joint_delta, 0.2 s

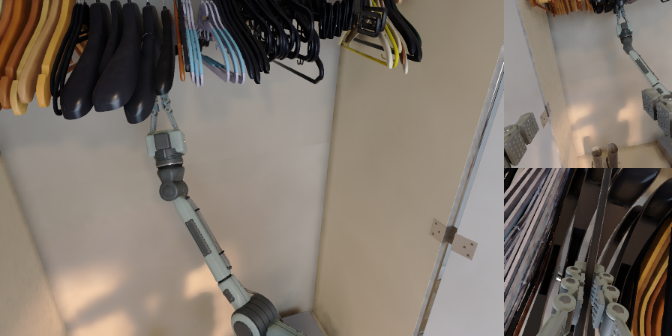R joints 82 12 7 53 33 22 -78, 748 -460 1449, 36 -37 86, 85 50 -14, 8. L joints 59 58 13 117 -73 78 11, 442 246 1275, 63 -77 -7, -77 -63 9, 116. Torso joints 282. Camera 210 175 1640, 38 -81 -45, -91 -42 -1

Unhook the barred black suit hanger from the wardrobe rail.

R514489511504497486483492
